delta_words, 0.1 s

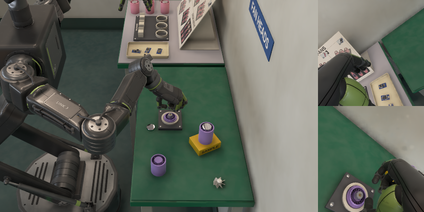R 41 885 922, -1 100 0, 100 1 -3, 17, tips 17 25 106, 17 70 108, 7 43 70, -10 41 61, -21 40 55. L -102 680 1309, 0 100 0, -100 0 -3, 96, tips 15 12 123, 21 -106 124, 4 -106 125, -13 -107 122, -28 -104 102. Camera 952, 0 69 73, 100 0 0

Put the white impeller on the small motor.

R right 10 up 34 near 18 tipaway 0 close 1t500499500i500499500m500500504r500500502l500500501 L right 0
